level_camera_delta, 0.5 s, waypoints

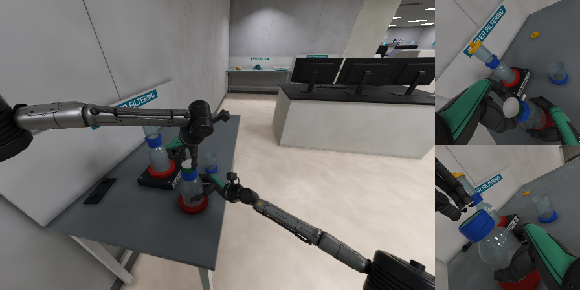R -101 460 382, -93 34 -13, -14 0 99, 78, tips 15 1 124, 21 93 125, 4 94 125, -12 94 122, -27 89 109. L -105 321 381, -1 100 0, 72 1 -70, 44, tips 15 -17 125, 24 -76 125, 6 -76 126, -10 -41 65, -21 -40 58. Base. Camera 533, -1 55 83, 100 1 0

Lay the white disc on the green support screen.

R500500500500500500485t501529498i499483501m500491500r500496500l500502500 L498513500500500500498t500499500i500501500m500501500r500500500l500500500 B500500500
